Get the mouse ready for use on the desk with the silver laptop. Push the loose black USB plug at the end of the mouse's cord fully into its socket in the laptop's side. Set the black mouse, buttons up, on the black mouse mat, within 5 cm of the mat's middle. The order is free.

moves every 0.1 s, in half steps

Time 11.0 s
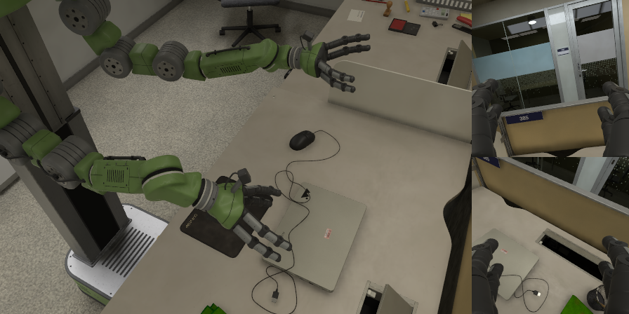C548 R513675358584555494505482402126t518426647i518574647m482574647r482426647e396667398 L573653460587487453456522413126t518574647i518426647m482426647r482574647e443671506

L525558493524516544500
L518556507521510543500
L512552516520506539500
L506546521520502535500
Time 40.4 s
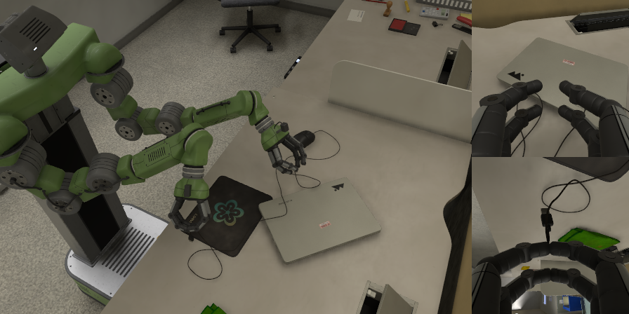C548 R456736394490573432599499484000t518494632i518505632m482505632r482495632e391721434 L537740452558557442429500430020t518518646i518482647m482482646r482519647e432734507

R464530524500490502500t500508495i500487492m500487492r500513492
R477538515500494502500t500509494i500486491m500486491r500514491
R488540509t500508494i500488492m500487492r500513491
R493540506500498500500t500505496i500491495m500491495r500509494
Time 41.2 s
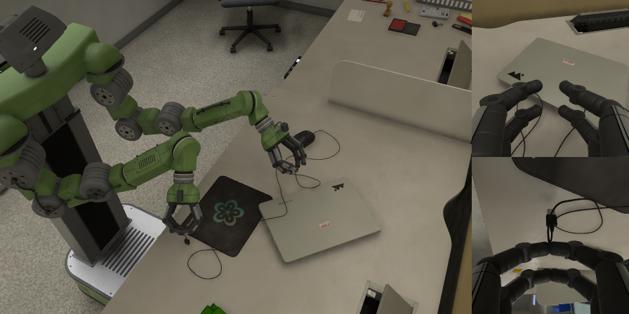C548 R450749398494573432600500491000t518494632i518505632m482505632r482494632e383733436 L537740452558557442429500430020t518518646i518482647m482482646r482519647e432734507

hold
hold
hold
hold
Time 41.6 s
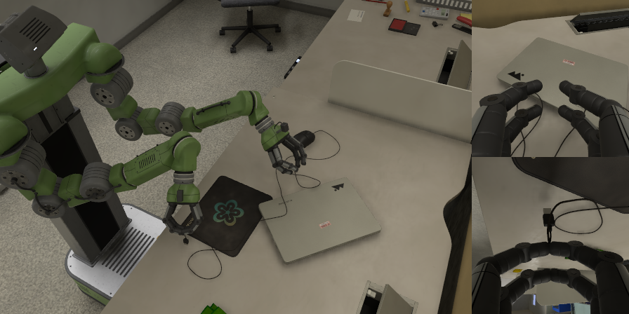C548 R450749398494573432600500491000t518494632i518505632m482505632r482494632e383733436 L537740452558557442429500430020t518518646i518482647m482482646r482519647e432734507

R478500494502498500500
R461504488502496500500
R452504486500494500500
R456506485500494500500
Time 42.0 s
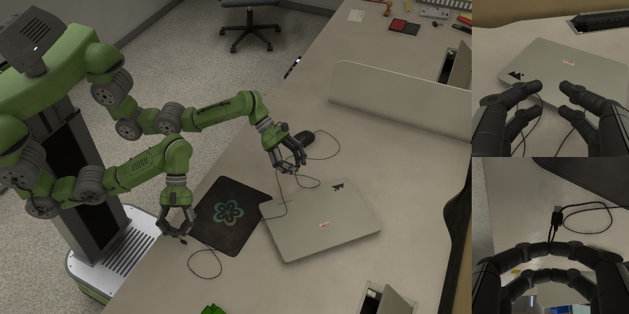C548 R444749396496573432600500494000t518494632i518505632m482505632r482494632e377736435 L537740452558557442429500430020t518518646i518482647m482482646r482519647e432734507

R468510482i500491494m500490494r500510494
R479516480i500491495m500491495r500509495
R488514474498504500500
R492508471498506500500
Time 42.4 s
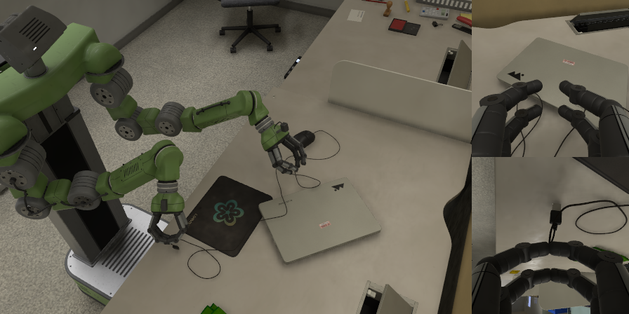C548 R440752392497573432600500495000t518494632i518505632m482505632r482494632e372740433 L537740452558557442429500430020t518518646i518482647m482482646r482519647e432734507

R492504469500508500500
R492506469500508500500
R490508471500508500500
R488508472500510500500
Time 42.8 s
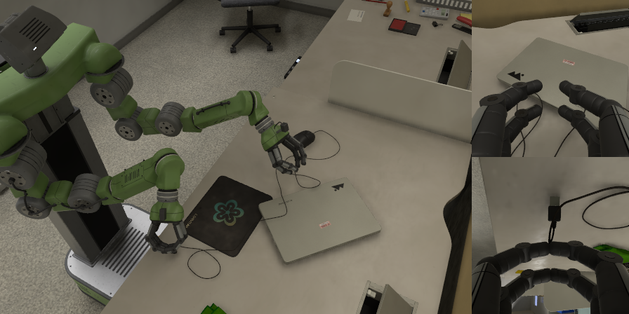C548 R438754386493573432599500489000t518494632i518505632m482505632r482494632e373741431 L537740452558557442429500430020t518518646i518482647m482482646r482519647e432734507

R488510472500510500500
R488514474500510500500
R487516476500512500500
R483516479500514500500
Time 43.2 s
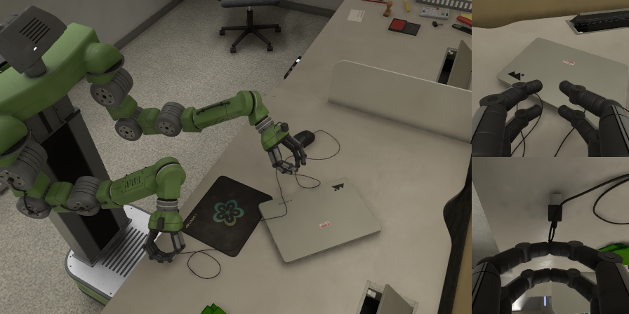C548 R436757380487573433598500481000t518494632i518505632m482505632r482494632e373741429 L537740452558557442429500430020t518518646i518482647m482482646r482519647e432734507

R482518483500516500500
R483522485500518500500
R483524487500520498500
R486522491500518498500
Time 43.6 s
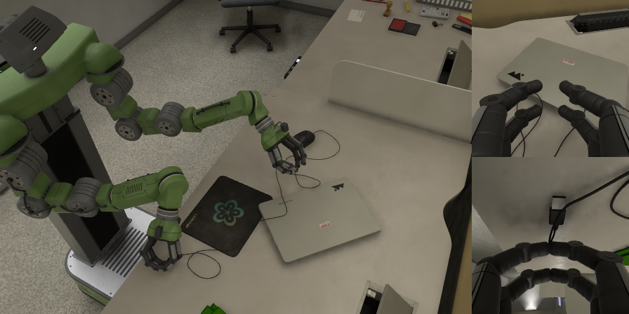C548 R433761377479573435595500469000t518494632i518505632m482505632r482494632e374741427 L537740452558557442429500430020t518518646i518482647m482482646r482519647e432734507

R489514496500512500500
hold
hold
hold
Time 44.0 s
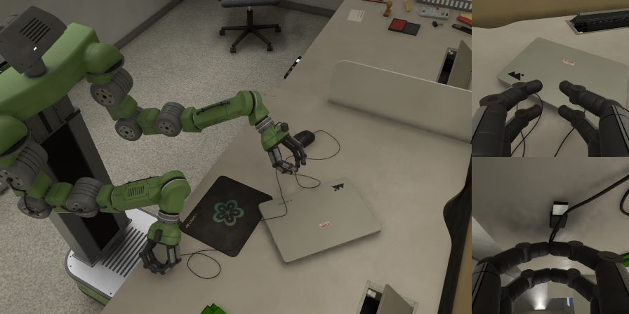C548 R432763376475573436593500464000t518494632i518505632m482505632r482494632e374740427 L537740452558557442429500430020t518518646i518482647m482482646r482519647e432734507

R507506494500506500500
R516510490500512500500
R522512489500514500500
R521512492500512500500
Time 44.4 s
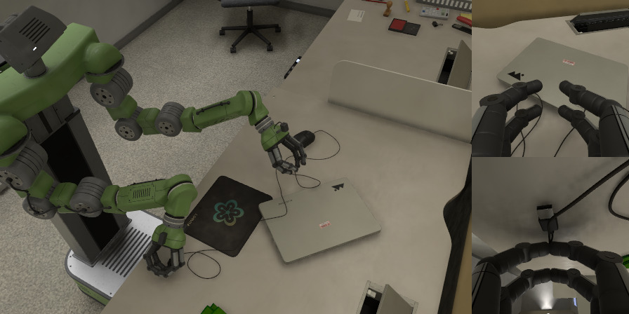C548 R435765375471573438590500457000t518494632i518505632m482505632r482494632e379738426 L537740452558557442429500430020t518518646i518482647m482482646r482519647e432734507

hold
R500502500500502498500
R496500501
Re507512496
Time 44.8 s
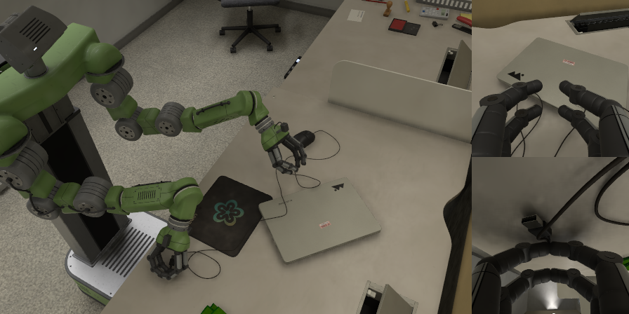C548 R436766374469573439589500455000t518494632i518505632m482505632r482494632e381737425 L537740452558557442429500430020t518518646i518482647m482482646r482519647e432734507

hold
hold
R496500499502512489500
R490500500504524479500
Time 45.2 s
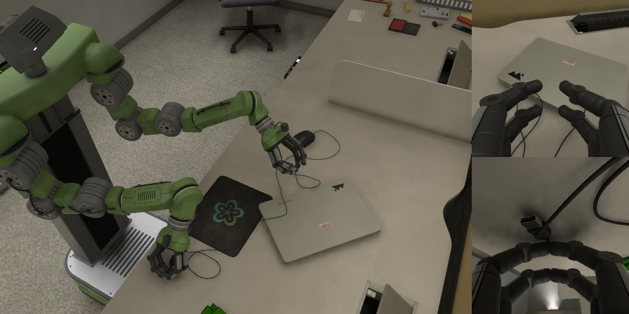C548 R436766374469574440588498452000t518494632i518505632m482505632r482494632e381737425 L537740452558557442429500430020t518518646i518482647m482482646r482519647e432734507

R487500499505530474500
R487500499505530474500e494490489
R489500498505530474500e494496489
R491500498505530474500e492496489
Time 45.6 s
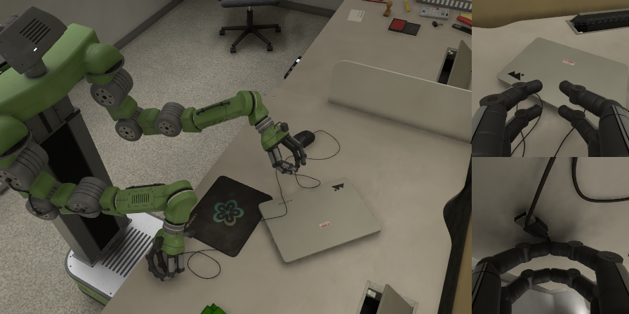C548 R434767374471581449574485434000t518494632i518505632m482505632r482494632e379735423 L537740452558557442429500430020t518518646i518482647m482482646r482519647e432734507

R492500500505530476500e492496489
R490502500505530476500e490500490
R490502500505530474500e490508492 Le502498500
R490502500505530474500e488508492 Le502494500
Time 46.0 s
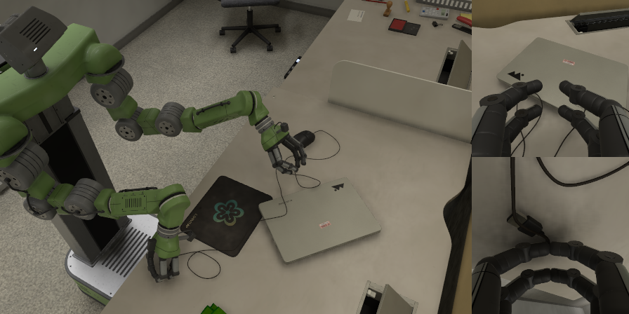C548 R433767374476588458554476419000t518494632i518505632m482505632r482494632e376735421 L537740452558557442429500430020t518518646i518482647m482482646r482519647e432734507

R490502500505530474500e486506493 Le502494500
R492502502505530474500
R492502502505530474500
R492502502505530476500
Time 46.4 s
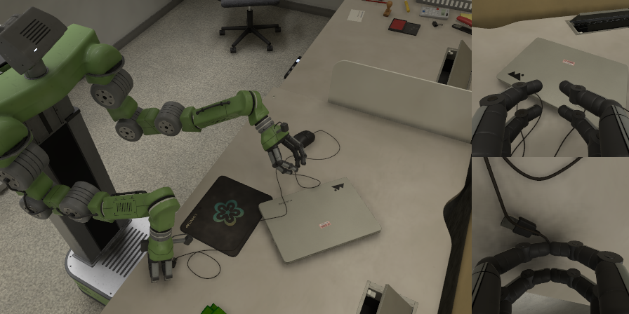C548 R432768375485593465530471409000t518494632i518505632m482505632r482494632e373737420 L537740452558557442429500430020t518518646i518482647m482482646r482519647e432733507

R492502500505530476500
R494502499503530477500
R494502501503530475500
R495502503505530474500
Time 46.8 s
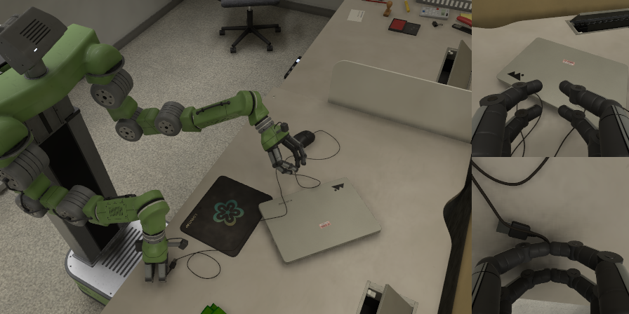C548 R431769375494595470505471405000t518494632i518505632m482505632r482494632e369740420 L537740452558557442429500430020t518518646i518482647m482482646r482519647e432733507

R494504501505530474500
R494504501505530474500
R494502501505530474500
R496502503503528477500
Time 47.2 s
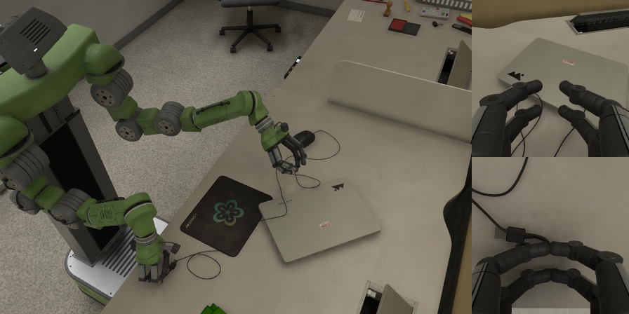C548 R431770376506596474478476405000t518494632i518505632m482505632r482494632e364745420 L537740452558557442429500430020t518518646i518482647m482482646r482519647e432733507

R498500500503518487500
Ri500491494m500490494r500510494
R498502500500500500500t500507495i500490493m500489493r500511493
Rt500506496i500491495m500491495r500509495
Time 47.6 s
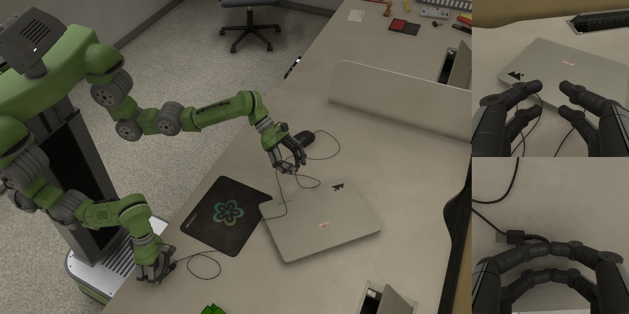C548 R431770376510596475470479407000t518494632i518505632m482505632r482495632e363746420 L537740452558557442429500430020t518518646i518482647m482482646r482519647e432733507

Rt500507496i500490494m500489494r500510494
Rt500507495i500489493m500488493r500511493
Rt500504496i500493495m500492495r500507495
Rt500496498i500503497m500502497r500497497
Rt500490499i500511498m500511498r500489498
Rt500489500i500513500m500512500r500488500
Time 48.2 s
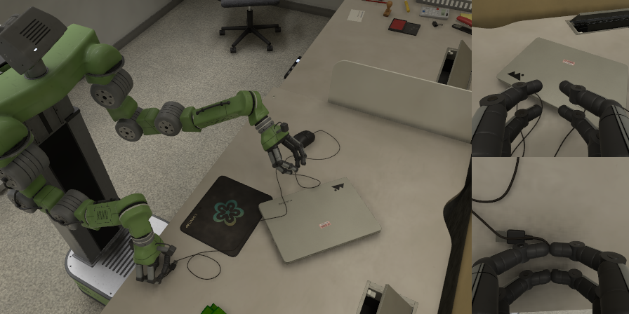C548 R431770376510596474470478407003t518489630i518508630m482508630r482492629e363746420 L537740452558557442429500430020t518518646i518482647m482482646r482519647e432734507

Rt500492500i500511501m500510501r500488501
Ri500505500r500490501
Rr500492501
Rr500493502
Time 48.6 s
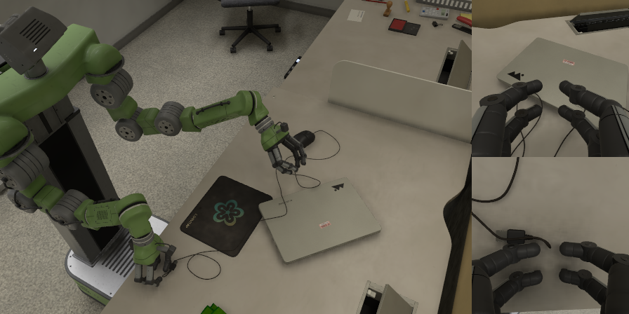C548 R431770376510596474470478407021t518482630i518518630m482518631r482482629e363746420 L537740452558557442429500430020t518518646i518482647m482482646r482519647e432733507

R500490500t500498500i500502500m500502499r500492502
R500478500m500502500r500493503
R499470496496478503500r500497502
R497470495495448505500r500503500
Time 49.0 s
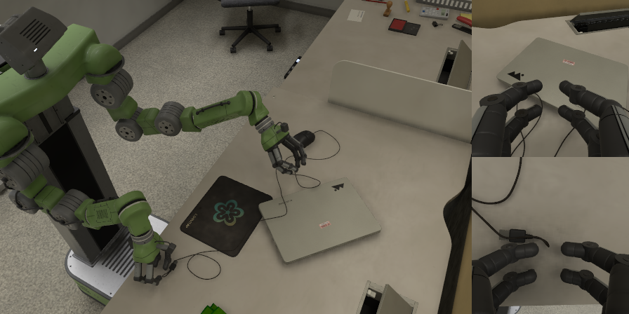C548 R431766375510596474475477406024t518480630i518520630m482520631r482475631e364745420 L537740452558557442429500430020t518518646i518482647m482482646r482519647e432733507

R499472494493432508500r500505499
R501476496491428508500
R505482497489426506500
R506488499489426506500
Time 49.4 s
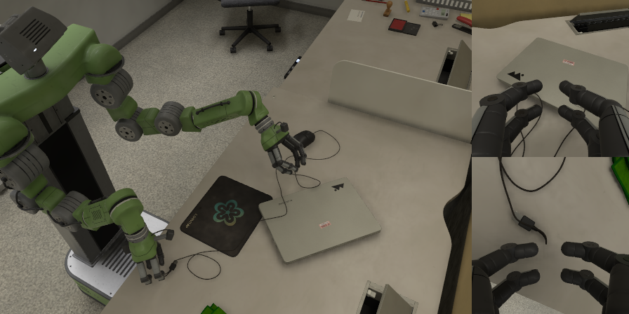C548 R432761374518595476525472408025t518479630i518520630m482520631r482479631e364746418 L537740452558557442429500430020t518518646i518482647m482482646r482519647e432733507

R509492502487426507500
R509494502487428505500
R509494504487428505500
R509494504487426505500
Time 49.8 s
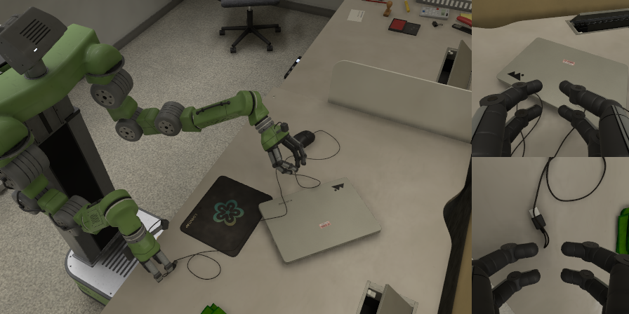C548 R434760375526594479569466436025t518479630i518520630m482520631r482480631e365750417 L537740452558557442429500430020t518518646i518482647m482482646r482519647e432733507

R509494506486426503500e499504494
R510496508486426503500e495500497
R511496512484428501500e497506496 Le502496500
R513498516483428497500e499512496 Le502496500
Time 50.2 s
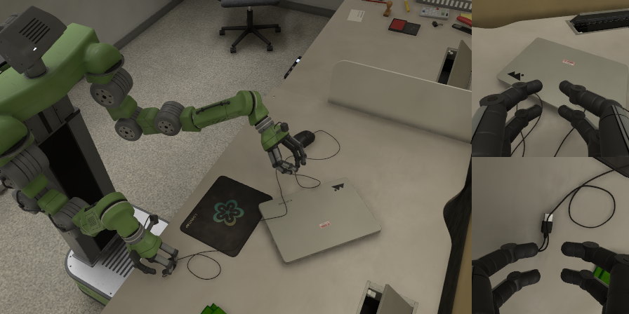C548 R437759377534593485592464483025t518479630i518520630m482520631r482480631e364751416 L537740452558558442429500430020t518518646i518482647m482482646r482519647e431733507

R514498518483428495500
R512498516481428496500e497504496
R512498516481426498500e496498499 Le504506499
R512498518483428497500
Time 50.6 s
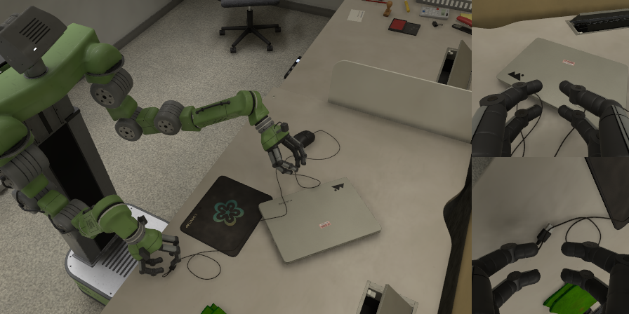C548 R440759380542590493586463536025t518479630i518520630m482520631r482480631e363752416 L537740452558557442429500430020t518518646i518482647m482482646r482519647e431733507

R512500520483428495500
R511500522482428492500
R507504525481428490500e498508498
R506504527481428488500e496508499
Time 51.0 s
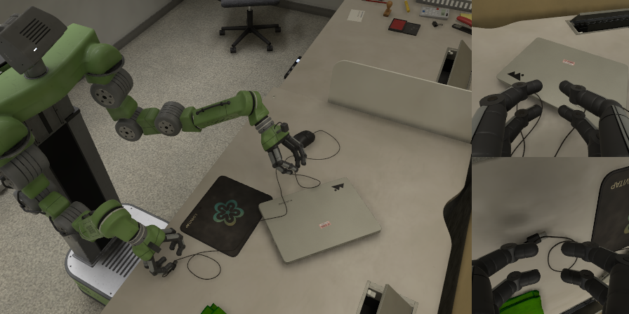C548 R443759385547588505554467578025t518479630i518520630m482520631r482480631e364753414 L537740452558557442429500430020t518518646i518482647m482482646r482519647e431733507

R506504527483428487500
R506506527483428487500
R505506525483430485500
R504508528482430483500
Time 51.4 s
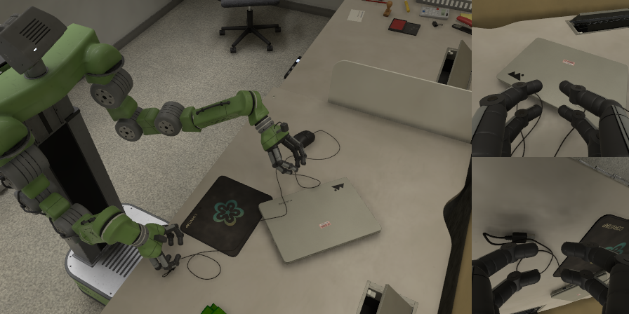C548 R445761391549585519505476597025t518479630i518520630m482520631r482480631e364755413 L537740452558557442429500430020t518518646i518482647m482482646r482519647e432734507

R501510526484428483500
R499514525486430481500
R499516523487432478500
R496520521488434480500e503502495
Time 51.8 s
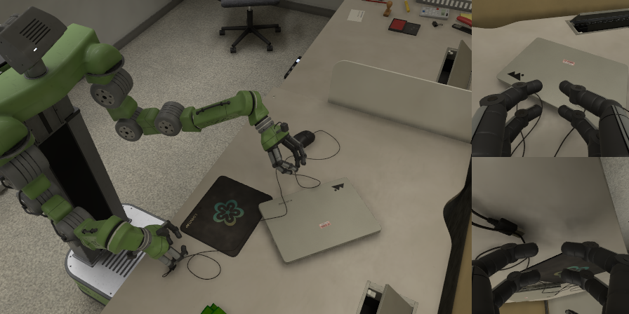C548 R445764397547581535454489588025t518479630i518520630m482520631r482480631e365758412 L537740452558557442429500430020t518518646i518482647m482482646r482519647e432734507

R500518512490446482500e507498492
R507518503493458485500e510500488
R516514490496474491500
R528504480497488496500
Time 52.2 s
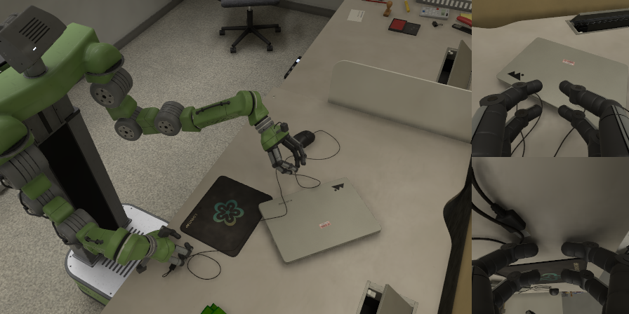C548 R447767398543579545428500569025t518479630i518520630m482520631r482480631e367757410 L537740452558557442429500430020t518518646i518482647m482482646r482519647e431733507

R533498473500494500500
R530498469500494500500
R525498464500494500500
R518498459500492498500
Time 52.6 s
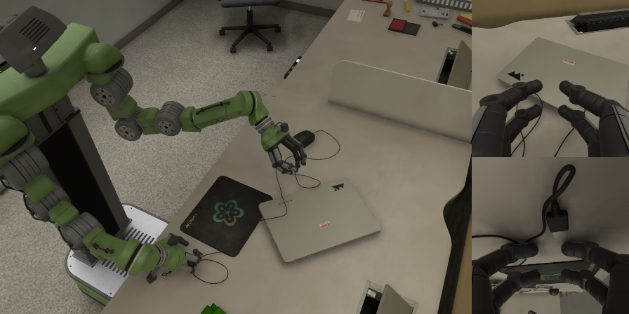C548 R453768392540579547424499565025t518479630i518520630m482520631r482480631e374753404 L537740452558557442429500430020t518518646i518482647m482482646r482519647e431733507

R511496457498490498500
R507492456498490498500
R495478466500490500500
R477466478500492500500
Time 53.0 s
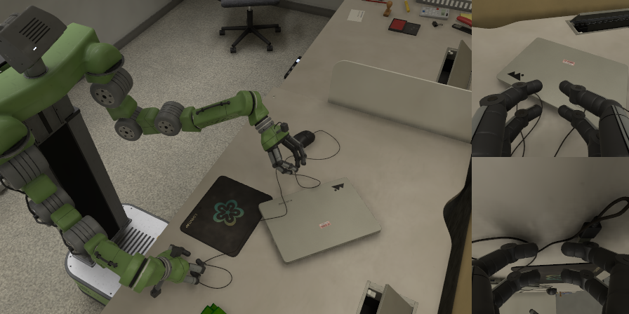C548 R455766383537579550419500559025t518479630i518520630m482520631r482480631e378747397 L537740452558557442429500430020t518518646i518482647m482482646r482519647e431733507

R458470484498492500500
R443486481498492500500
R436502479500490500500
R436508479500490500500
